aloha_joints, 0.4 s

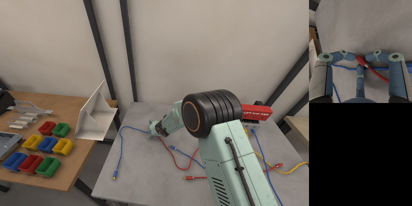R joints -25 47 100 152 11 17, 573 312 870, 50 37 -78, -63 -47 -62, 25, tips 0 -21 133, 18 11 132, -17 9 132. Torso joints 305. Base. Camera 53 221 1566, 75 11 -66, 14 -99 0
[-0.438, 0.815, 1.751, 2.656, 0.194, 0.293, 0.18, 0.000, -0.021, 0.133, 0.018, 0.011, 0.132, -0.017, 0.009, 0.132, 0.305, 0.000, 0.000, 0.000]

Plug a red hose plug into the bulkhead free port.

[-0.438, 0.831, 1.744, 2.670, 0.202, 0.274, 0.11, 0.000, -0.016, 0.131, 0.013, 0.007, 0.131, -0.012, 0.007, 0.131, 0.304, 0.000, 0.000, 0.000]
